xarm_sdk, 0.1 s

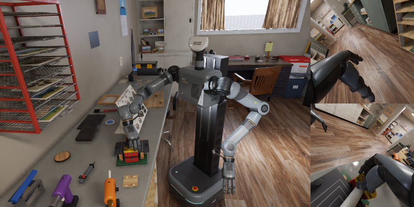R 630 65 867, 1 0 -100, 20 98 0, 23, tips 17 26 124, 25 65 124, 6 65 125, -13 40 67. L 241 435 634, 0 0 -100, -71 -70 0, 96, tips 17 13 122, 29 -106 123, 6 -107 125, -18 -107 121. Base. Camera 1056 926 1568, -51 -76 -41, -82 57 -4
right.set_servo_cartesian([630.4, 64.6, 866.8, -179.9, 0.3, 168.3])
right.set_gripper_position(200)
right.move_thumb(16.8, 25.7, 123.8)
right.move_index(25.2, 65.0, 124.4)
right.move_middle(5.6, 64.5, 125.1)
right.move_ring(-13.1, 40.2, 66.6)
left.set_servo_cartesian([241.1, 434.5, 634.1, 179.8, -0.1, -45.3])
left.set_gripper_position(850)
left.move_thumb(16.9, 12.7, 121.9)
left.move_index(29.1, -106.0, 123.5)
left.move_middle(5.6, -106.9, 124.6)
left.move_ring(-18.0, -107.0, 121.0)
base.move(0.0, 0.0, 0.0)

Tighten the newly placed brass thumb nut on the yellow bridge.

right.set_servo_cartesian([630.0, 65.4, 866.5, -179.8, 0.3, 164.7])
right.set_gripper_position(187)
right.move_thumb(16.9, 24.9, 123.7)
right.move_index(25.2, 61.1, 124.9)
right.move_middle(5.6, 65.0, 124.1)
right.move_ring(-13.2, 40.5, 66.5)
left.set_servo_cartesian([241.4, 434.8, 634.0, 179.8, -0.1, -45.3])
